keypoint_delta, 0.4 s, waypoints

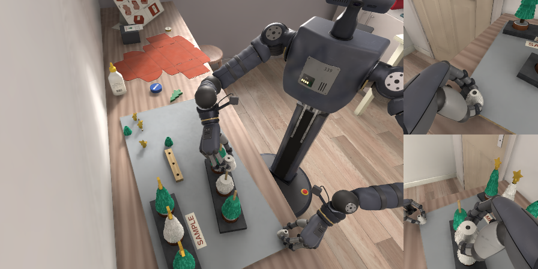R 93 655 454, 53 82 -22, -39 0 -92, 36, tips 15 19 124, 24 68 125, 6 71 125, -10 41 64, -21 39 57. L 300 846 283, -53 82 22, 39 0 92, 22, tips 15 -26 125, 24 -62 125, 6 -64 126, -9 -40 64, -21 -39 58. Base. Camera 883, 1 75 66, 100 -1 0

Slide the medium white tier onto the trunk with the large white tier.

R499553500494499486506499514t500503500i500498500m500499500r500500500l500500500 L500500500494500487505500514t500496499i501502500m501503499r500500500l500500501 B500500500
